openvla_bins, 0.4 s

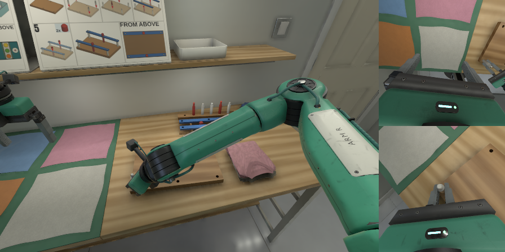R -184 187 542, -58 46 67, 39 -57 73, 14. L -455 38 457, 0 79 62, 99 -8 10, 110. Base. Head -7 38. Camera 532, 0 -79 -61

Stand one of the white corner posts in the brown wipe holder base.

128 128 127 127 128 128 90 128 128 128 128 128 128 255 128 128 128 128 128
